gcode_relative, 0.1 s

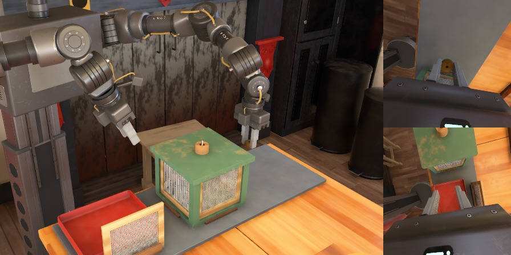R 558 -84 1195, 9 41 -91, 97 -22 0, 40. L 656 335 1041, 0 0 -100, 99 -17 0, 27. Base. Camera 1292 -702 1714, -58 68 -46, 75 66 2

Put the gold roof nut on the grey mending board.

T2 G91 G1 X0.8 Y4.8 Z-21.0 A0.0 B0.1 C-2.9 S0.0
